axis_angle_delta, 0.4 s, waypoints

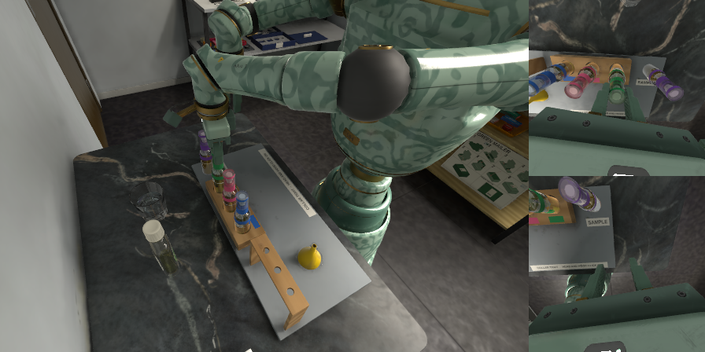R 397 -246 187, 0 0 -100, 19 -98 0, 43. L 505 -85 166, 0 0 -100, -16 -99 0, 26. Base. Camera 645 370 607, -35 -57 -74, -88 47 6

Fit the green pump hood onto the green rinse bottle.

right position: 0.0 0.0 0.0; rotation: 0.24 -0.97 0.08 0.1
left position: 0.0 -0.1 0.2; gripper: 1.6
base: 0.0 0.0 0.0
